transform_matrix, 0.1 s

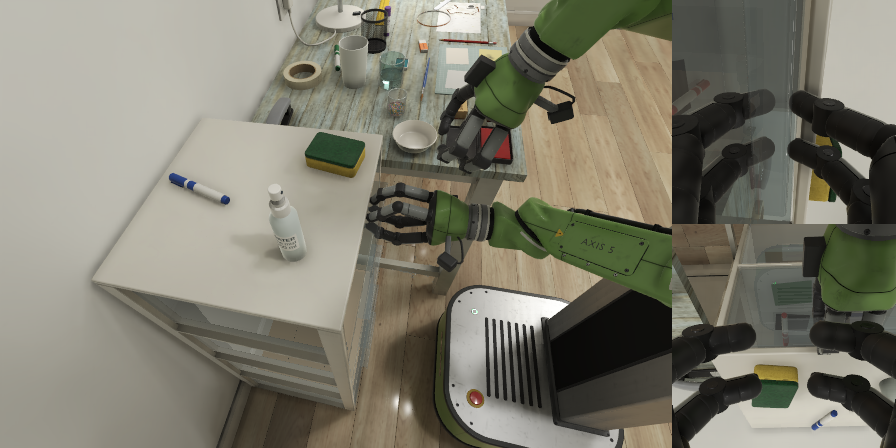R 362 -79 289, 41 0 -91, 0 100 0, 30, tips 18 -23 130, 18 23 131, -18 23 130, -18 -23 130. L 464 -11 191, 100 0 -7, 7 0 100, 8, tips 18 10 143, 18 -14 144, -18 -14 144, -18 11 143. Camera 423 334 656, 18 -55 -82, -97 -22 -7
right matrix: -0.911 0.001 0.412 0.362 0.002 1.000 0.002 -0.079 -0.412 0.002 -0.911 0.289; gripper: 0.030; thumb: 0.018 -0.023 0.130; index: 0.018 0.023 0.131; middle: -0.018 0.023 0.130; ring: -0.018 -0.023 0.130
left matrix: 0.000 0.075 0.997 0.464 1.000 0.003 0.000 -0.011 -0.003 0.997 -0.075 0.191; gripper: 0.008; thumb: 0.018 0.010 0.143; index: 0.018 -0.014 0.144; middle: -0.018 -0.014 0.144; ring: -0.018 0.011 0.143

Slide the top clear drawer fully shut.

right matrix: -0.912 0.002 0.411 0.363 0.003 1.000 0.002 -0.079 -0.411 0.003 -0.912 0.289; thumb: 0.018 -0.024 0.131; middle: -0.018 0.022 0.130; ring: -0.018 -0.022 0.130
left matrix: 0.001 0.101 0.995 0.462 1.000 0.001 -0.001 -0.011 -0.001 0.995 -0.101 0.185; thumb: 0.018 0.012 0.143; index: 0.018 -0.013 0.143; middle: -0.018 -0.013 0.143
